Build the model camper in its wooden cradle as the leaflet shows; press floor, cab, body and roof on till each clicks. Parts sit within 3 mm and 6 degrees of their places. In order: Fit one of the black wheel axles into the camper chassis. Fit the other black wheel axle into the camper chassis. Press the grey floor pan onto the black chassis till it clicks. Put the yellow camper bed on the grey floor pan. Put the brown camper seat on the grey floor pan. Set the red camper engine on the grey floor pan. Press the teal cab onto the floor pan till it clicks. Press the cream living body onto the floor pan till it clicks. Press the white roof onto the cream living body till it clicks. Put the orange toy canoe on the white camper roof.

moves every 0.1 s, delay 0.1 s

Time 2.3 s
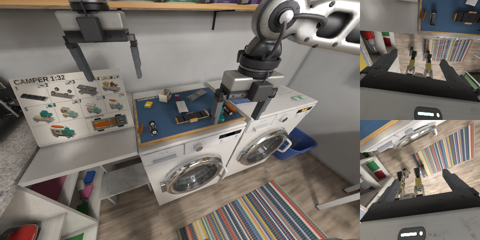C541 R539556314500600500599500516110e606512291 L458532328500600500599500516110e414485272 E491541

hold
B501500497
B503500489
B506500478
L501500501 B509500467
R501500500 B511499457
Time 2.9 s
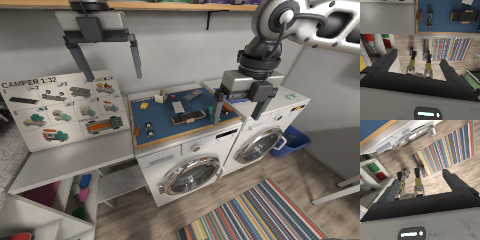C541 R539556314500600500599500516110e606512291 L458532328500600500599500516110e414485272 E491541

B513499448
L501500500 B515499441
L501500500 B517499434
B519499429
R501501500 B520499425
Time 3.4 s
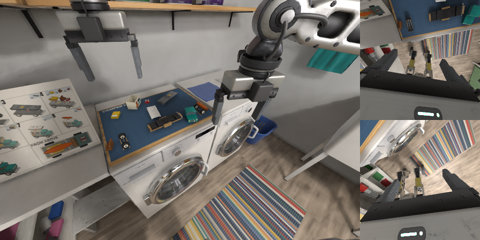C541 R539556313500600500599500516110e606512290 L459532328500600500599500516110e414485272 E491541

B520499423
B520499423
L501500500 B520498424
B519498426
B518499430
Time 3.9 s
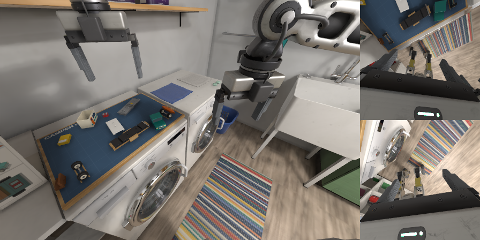C541 R539556313500600500599500516110e607512290 L459532329500600500599500516110e414485272 E491541

B517499436
B515499444
L499500500 B512499452
B510500461
R499499500 B508500471
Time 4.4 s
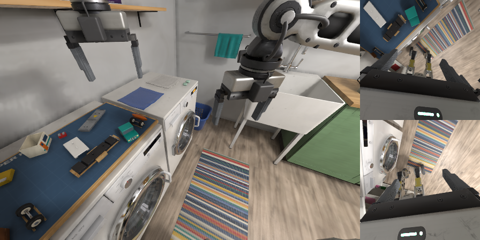C541 R539556313500600500599500516110e606512290 L459532329500600500599500516110e414485272 E491541

B505500482
L499500500 B502500492
L499499499
hold
hold
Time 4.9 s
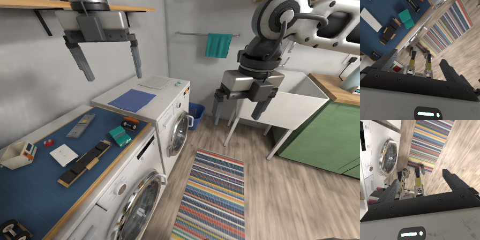C541 R539556314500600500599500516110e606512291 L458532328500600500599500516110e414485272 E491541

L500501500
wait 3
B500500501
B500500505
B500500511
B500500518
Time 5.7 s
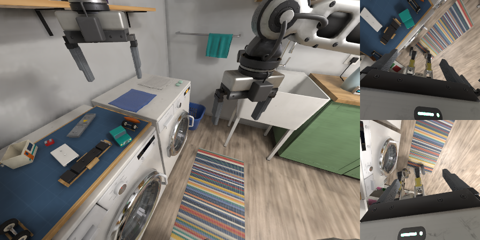C541 R539556314500600500599500516110e606512291 L458532328500600500599500516110e413485272 E491541

B500500525
B500500531
R499500500 L499500500 B501500536
B501500542
L499500500 B500500547
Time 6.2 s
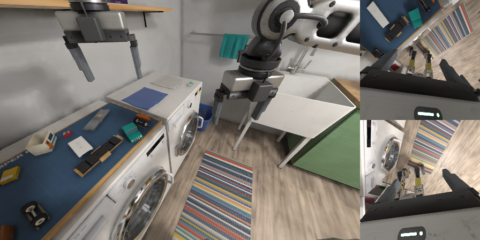C541 R539556314500600500599500516110e605512293 L458532328500600500599500516110e413485270 E491541

B500500552
B500500557
B501500562
B501500566
B501500570
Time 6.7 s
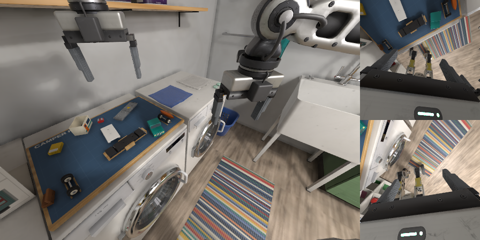C541 R539556314500600500599500516110e604512294 L458532328500600500599500516110e412485270 E491541

R499500500 B500500573
B500500576
L499500499 B501500578
B501500580
B501500582
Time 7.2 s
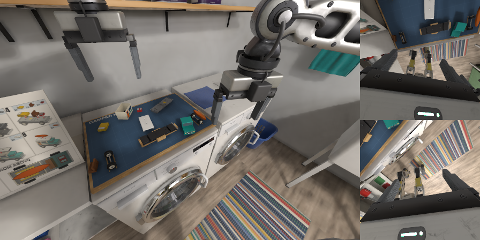C541 R538556314500600500599500516110e604512294 L458532328500600500599500516110e412485269 E491541

B500500583
B500500583
B501500583
B501500583
B501500582
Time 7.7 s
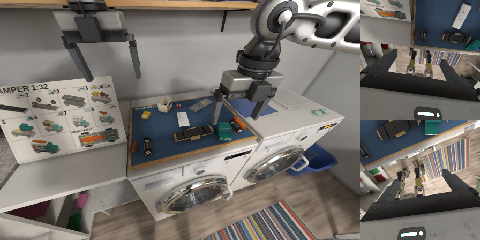C541 R538556314500600500599500516110e604512294 L458532328500600500599500516110e412485269 E491541

B501500580
B501500578
B500500576
B500500573
B501500570
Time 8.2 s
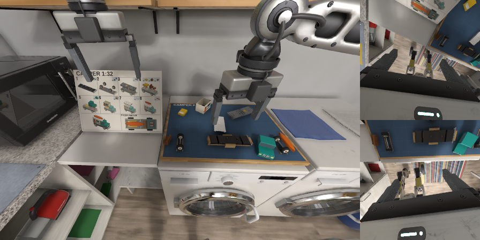C541 R538556314500600500599500516110e604512294 L458532328500600500599500516110e412485269 E491541

L501500500 B501500566
B501500562
B500500557
B500500552
R501500500 B500500548
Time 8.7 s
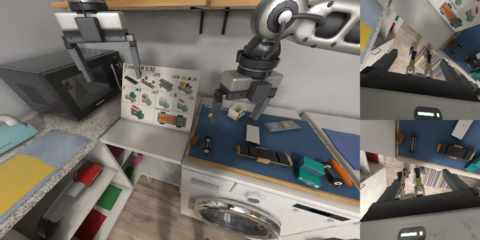C541 R538556314500600500599500516110e605512293 L458532328500600500599500516110e413485270 E491541

B501500543
B501500536
L501500501 B500500530
B500500524
B500500519
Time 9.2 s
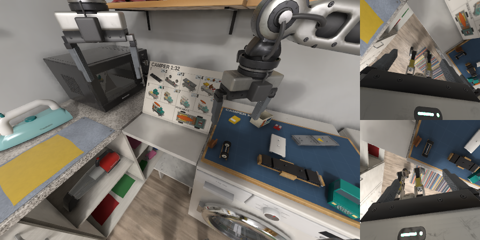C541 R539556314500600500599500516110e606512292 L458532328500600500599500516110e413485271 E491541

R501500500 B500500512
B500500506
hold
L501500500
hold
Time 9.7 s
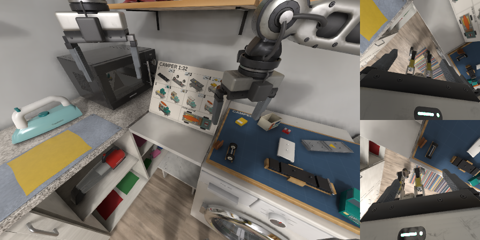C541 R539556314500600500599500516110e606512291 L458532328500600500599500516110e414485272 E491541

hold
hold
E489499
E464496
E430493
E399489
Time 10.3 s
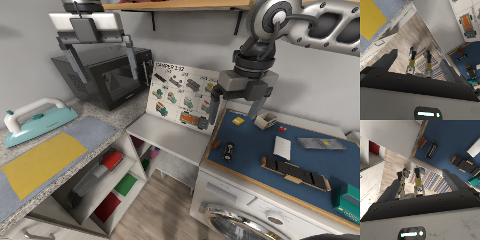C541 R528556318500600500596500528110e598512304 L446532322500600500596500529110e409486260 E483540

E379487
E374486
E384488
E410491
E445494
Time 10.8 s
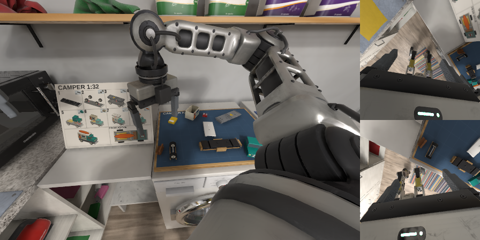C537 R474557318500600500564500577110e540513344 L404534276500600500564500577110e407487205 E450537

hold
hold
hold
hold
hold
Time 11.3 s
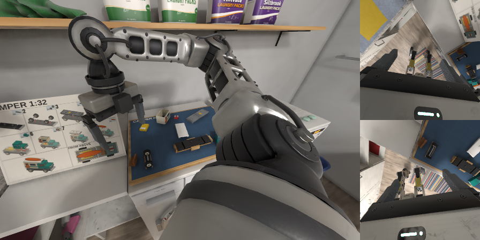C536 R462558313500600500553500585110e524514349 L398534263500600500553500585110e411487192 E442536

hold
R501504503500512500494
R501508507500525500487
R502515510500533500500
R502522511500539500494
R502526511500541500500e509507502
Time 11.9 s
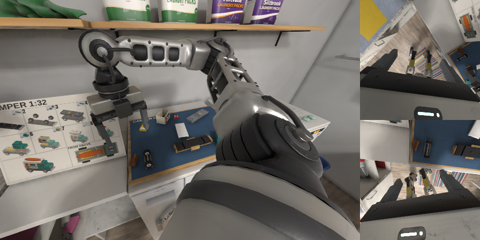C536 R463564317500600500586500551091e527517350 L398534263500600500553500585110e411487192 E442536

R502526511500541500500e508506501
R502526511500541500500e508509502
R502527511500541500500e507510502
R502527511500541500500e507510502
R502527511501541500500e506510502
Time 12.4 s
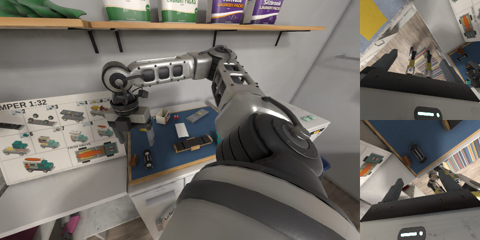C536 R464581324500600500594500467091e531521350 L398534263500600500553500585110e411487192 E442536

R502527511501541500500e504507501
R502527511500541500500
R502528512500541501500
R502528511500539501500
R501524508500530500500
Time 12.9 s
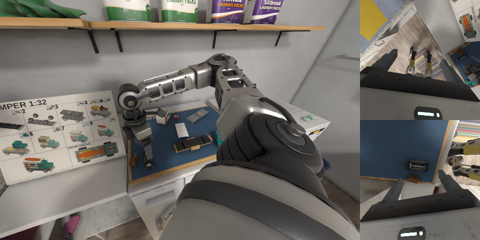C536 R465594329500600500551500414091e533527351 L398534263500600500553500585110e411487192 E442536

R501519505500521500500
R500511503500511500500
hold
R500500500
hold
R500501500
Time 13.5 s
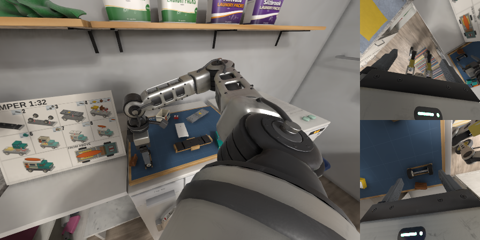C536 R466600331500600500533500406091e533528351 L398534263500600500553500585110e411487192 E442536

R501511500500501500500
R501521499
R500522499
R500518500
R500511500
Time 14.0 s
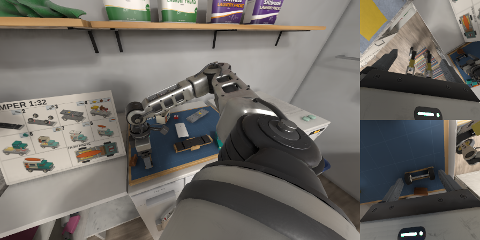C536 R466609331500600500532500405091e531531351 L398534263500600500553500585110e411487192 E442536

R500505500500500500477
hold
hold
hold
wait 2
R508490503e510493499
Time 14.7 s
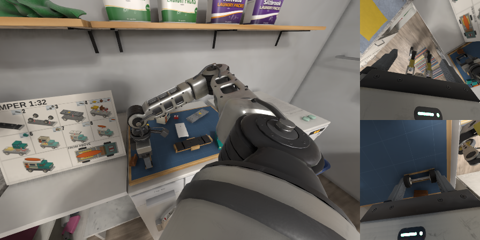C536 R466610331500600500532500405072e531532351 L398534263500600500553500585110e411487192 E442536

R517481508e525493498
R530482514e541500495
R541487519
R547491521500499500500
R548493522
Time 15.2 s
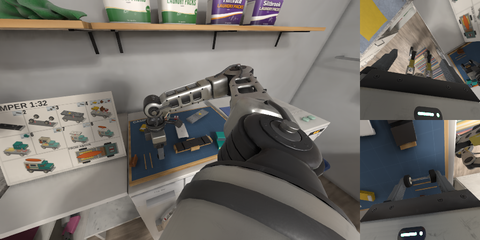C536 R484603339500600500533500406072e554533347 L398535263500600500553500585110e411487192 E442536

R546496521e549514476
R541498519e540514475
R530502514e528511481
R520505509
R510504505
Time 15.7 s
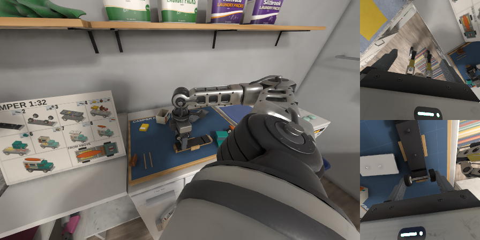C536 R503602348500600500533500406072e574538335 L398534263500600500553500585110e411487192 E442536

hold
hold
hold
R500506500
R500513500
R500515500
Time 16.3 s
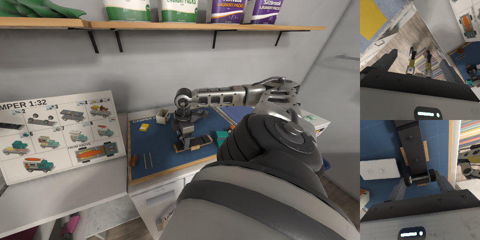C536 R504604348500600500533500406072e574538335 L398534263500600500553500585110e411487192 E442536

R500513500
R500507500
R500502500
hold
hold
R500501500500499500513
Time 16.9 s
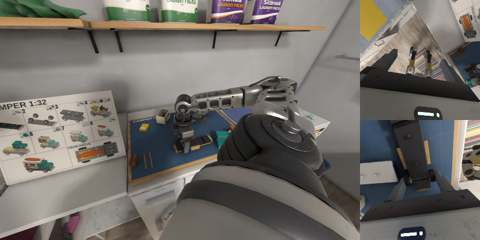C536 R504608348500600500533500406072e573538336 L398534263500600500553500585110e411487192 E442536

R500500500
R500500500500500500500
hold
hold
hold
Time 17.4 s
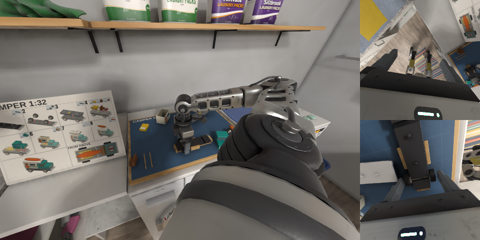C536 R504608348500600500534500406085e573538336 L398534263500600500553500585110e411487192 E442536

hold
R503485501500500500506
R510471503
R526471507e523512478
R543478512
R553488515
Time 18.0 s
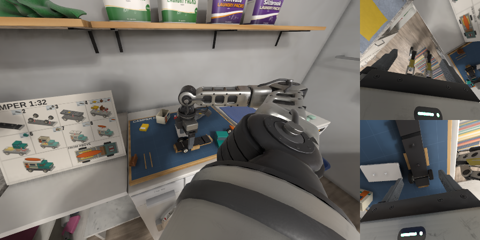C536 R512598351500600500534500406091e583543326 L398534263500600500553500585110e411487192 E442536

R557496516
R557501517e522509464
R556503517e517507468
R556505517e514502472
R556505517501501499500e511500476
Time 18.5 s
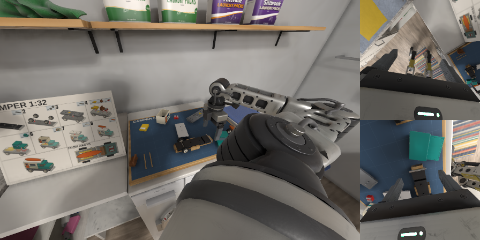C536 R543597359499600500534500406091e595546307 L398534263500600500553500585110e411487192 E442536

R553506516e508502480
R548507514e505501486
R537508511e502500494
R524508507e501501497
R512505503
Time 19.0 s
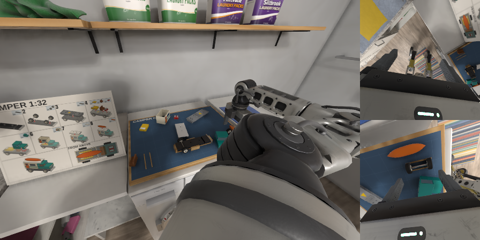C536 R568600367500600500533500406091e597547301 L398534263500600500553500585110e411487192 E442536

hold
hold
hold
hold
R499510500
R499519500
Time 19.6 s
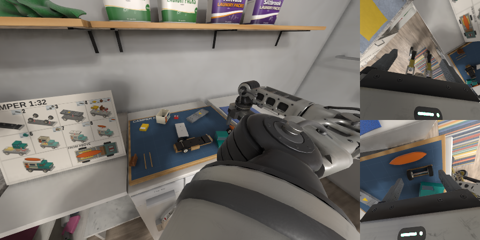C536 R570602367500600501533501406091e597547300 L398534263500600500553500585110e411487192 E442536

R499519500
R499515500
R500510500
R500505500499500500477
hold
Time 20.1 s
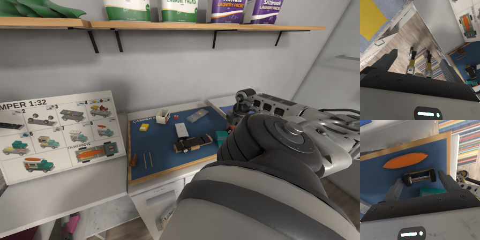C536 R570610367500600500533500406091e597548301 L398534263500600500553500585110e411487192 E442536

hold
hold
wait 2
R500485500e500501499
R497469499e501497498
R487461496e501493501
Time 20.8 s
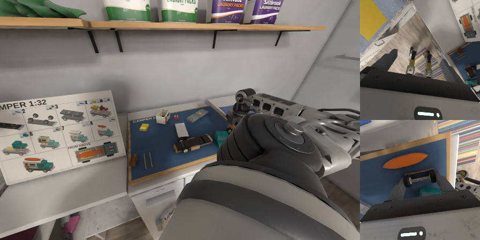C536 R569606367500600500533500406072e597547301 L398534263500600500553500585110e411487192 E442536

R475460493e499492507
R461471490500499500500e496494513
R451485488e494496517
R447497487e491499521
R446504486e489498524
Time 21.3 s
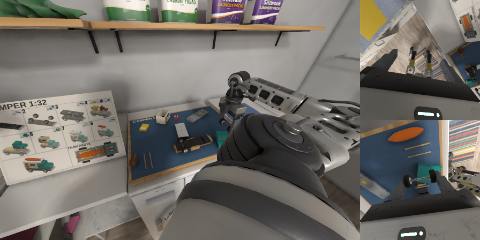C536 R550591362500600500534500406072e595545308 L398534263500600500553500585110e411487192 E442536

R450511487e487498525
R458517489e487498523
R473520494e491498515
R488520497
R496513499
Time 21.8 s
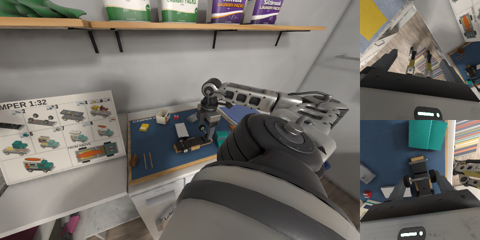C536 R529599357500600500534500406072e589543318 L398534263500600500553500585110e411487192 E442536

hold
R500500500
hold
R501502500
R501512500
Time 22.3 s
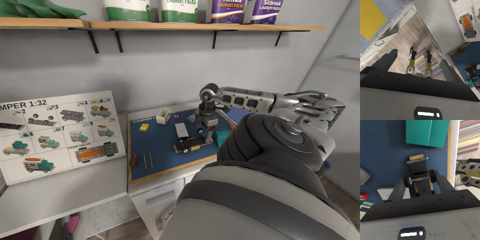C536 R528601357500600500534500406072e589543318 L398534263500600500553500585110e411487192 E442536

R500521500
R500520500
R500515500e499502501
R500508500
hold
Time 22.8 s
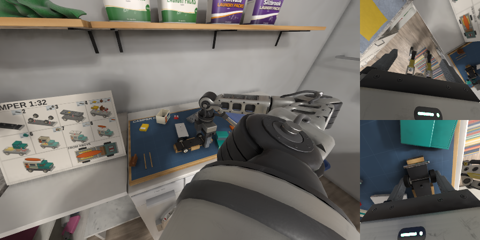C536 R528610357500600500534500406072e589543319 L398534263500600500553500585110e411487192 E442536

hold
R500500501500500500513
hold
hold
hold
hold
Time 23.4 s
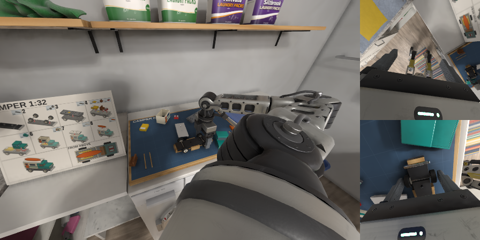C536 R528610357500600500534500406085e589543319 L398534263500600500553500585110e411487192 E442536

hold
hold
R500484500
R500467500500501500500
R500456503500505500500e501501499
